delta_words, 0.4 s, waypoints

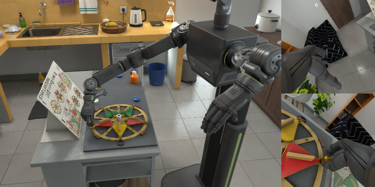R -259 777 976, 0 100 0, -6 0 -100, 14, tips 13 26 104, 20 52 105, 5 54 105, -8 36 47, -18 35 43. L 214 404 505, 0 100 0, 93 0 36, 81, tips 13 10 103, 18 -89 104, 3 -90 105, -11 -90 102, -24 -88 86. Base. Camera 830, 0 52 85, 100 0 0

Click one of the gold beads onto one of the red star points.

R left 1 down 3 tipaway 0 close 14t501514495i499493498m500493497r500500500l501499501 L right 0 tipaway 0t500500500 B500500500
